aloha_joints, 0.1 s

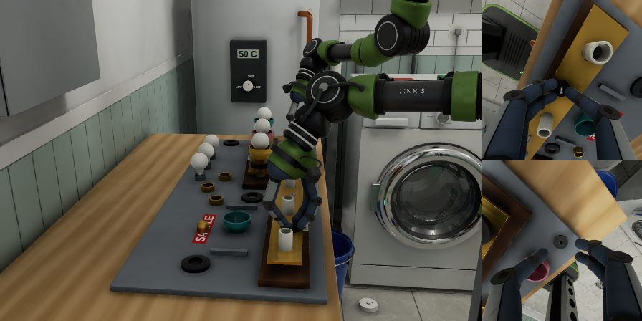R joints 55 8 75 39 -94 75, 373 -516 65, 0 0 -100, -65 -76 0, 40, tips 0 -29 145, 12 28 146, -12 28 146. L joints -19 -18 103 -32 -58 -126, 388 165 73, 0 0 -100, 91 42 0, 11, tips 0 13 145, 12 -15 147, -12 -15 147. Torso joints 749. Base. Camera 373 971 470, 12 -94 -33, -99 -13 -1
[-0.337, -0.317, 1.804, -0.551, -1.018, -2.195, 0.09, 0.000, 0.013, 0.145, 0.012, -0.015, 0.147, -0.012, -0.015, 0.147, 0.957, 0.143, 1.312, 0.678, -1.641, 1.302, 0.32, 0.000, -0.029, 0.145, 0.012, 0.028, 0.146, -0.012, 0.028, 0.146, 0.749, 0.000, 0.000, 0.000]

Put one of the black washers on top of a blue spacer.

[-0.337, -0.316, 1.803, -0.551, -1.018, -2.195, 0.00, 0.000, 0.012, 0.144, 0.012, -0.014, 0.146, -0.012, -0.013, 0.146, 0.953, 0.147, 1.274, 0.677, -1.612, 1.284, 0.32, 0.000, -0.030, 0.145, 0.012, 0.028, 0.146, -0.012, 0.028, 0.146, 0.749, 0.000, 0.000, 0.000]
